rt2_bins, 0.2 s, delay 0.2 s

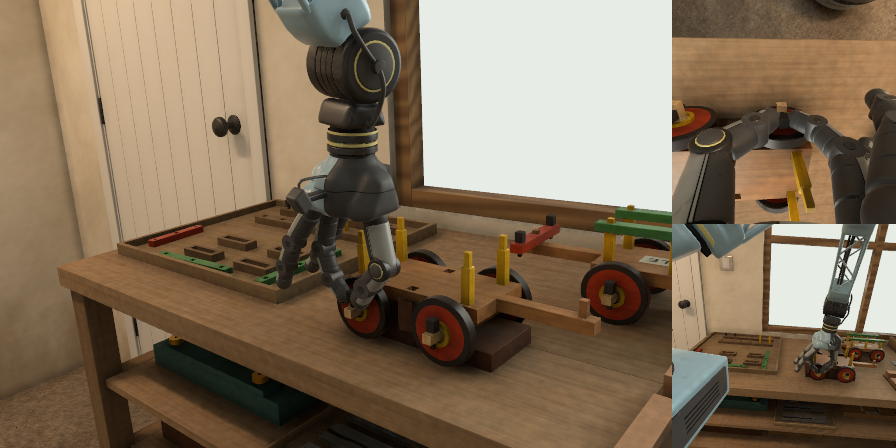R 593 -316 895, -1 9 -100, -11 99 9, 5, tips 0 -16 175, 30 95 177, 0 13 178, -30 103 174. Camera 123 -890 1181, 60 76 -26, 77 -63 -6

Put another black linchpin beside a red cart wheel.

0 128 128 128 128 128 128 255 128 128 128 128 128 128 128 128 128 128 128 128
